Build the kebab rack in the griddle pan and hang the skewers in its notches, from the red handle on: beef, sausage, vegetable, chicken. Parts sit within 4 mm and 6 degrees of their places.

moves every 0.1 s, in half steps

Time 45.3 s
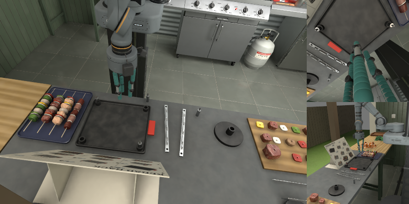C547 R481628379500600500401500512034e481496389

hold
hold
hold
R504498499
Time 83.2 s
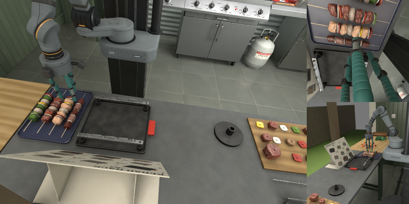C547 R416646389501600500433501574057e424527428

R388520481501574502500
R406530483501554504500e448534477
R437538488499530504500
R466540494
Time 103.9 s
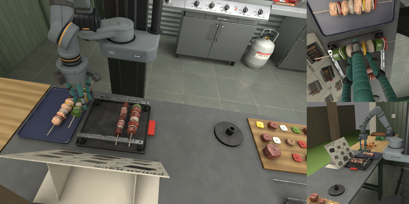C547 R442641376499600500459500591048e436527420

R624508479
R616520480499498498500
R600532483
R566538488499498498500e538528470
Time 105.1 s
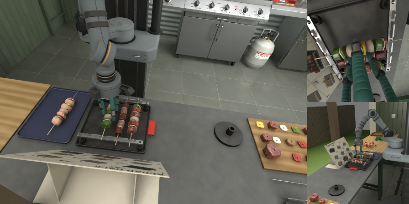C547 R468652372500600500457500590048e453533408

R499522498
R500518500
R500516500
R500514500
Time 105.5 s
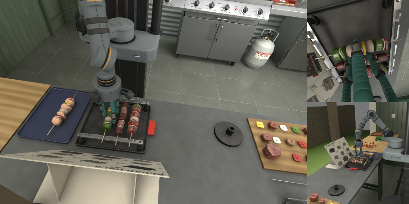C547 R468656372500600501458499591048e454535405

hold
R500504500
hold
hold
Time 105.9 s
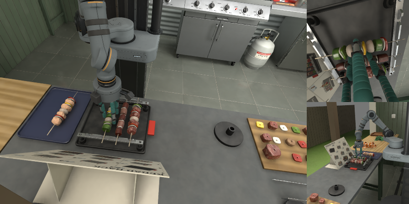C547 R468657372500600500457500590048e454536405

R500500500502500499510
R502500499
hold
R500496500
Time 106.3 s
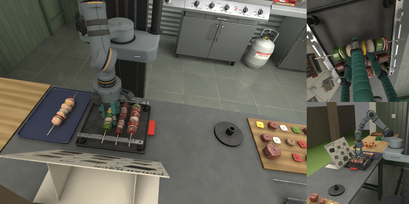C547 R468657372500600500458500591058e454536404

R500476500
R496454501
R479446505
R454450509501502502513
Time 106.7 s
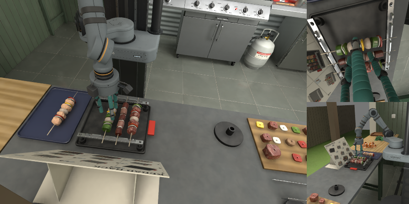C547 R465648372500600500457500590058e451532409

R425466515501504502500
R403482518500506500500
R385494522500508500500
R379500524500508500500
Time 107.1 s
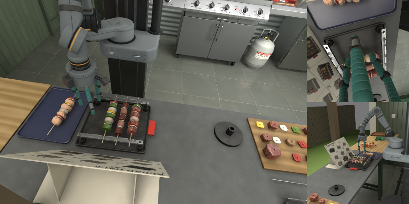C547 R443644376500600500462500592071e439528417

R377504524500508500500
R379510522501508502500
R389526521501508502500
R406538517501506502500
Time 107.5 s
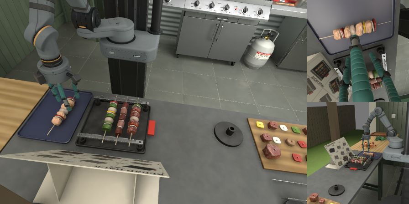C547 R418648381501600500467500594071e425529420

R441544512
R472540505
R492524501
hold
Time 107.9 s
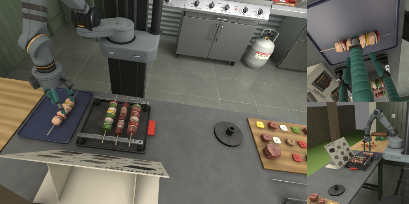C547 R412655382500600500468500595071e420533417

hold
hold
R504516499
R504530499e496524487
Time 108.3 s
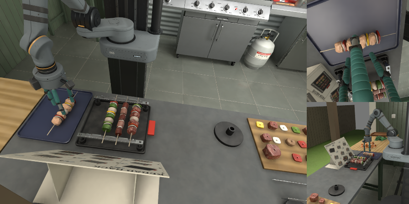C547 R413657382500600500468500595071e420534416

R502538499e494526483
R500536500
R500534500
R501528497
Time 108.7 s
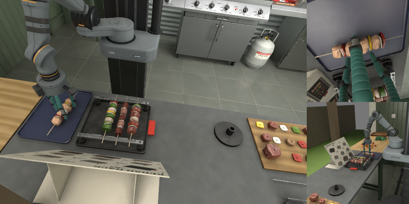C547 R413665382500600500468500595071e419539412

R500516500
hold
hold
R500498500500498500481
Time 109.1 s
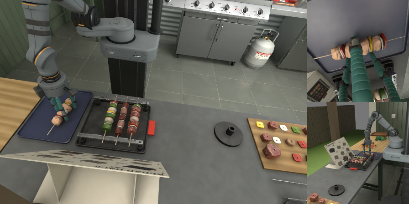C547 R413666382500600500467500595071e418540411

hold
R499500498500500500500
hold
hold
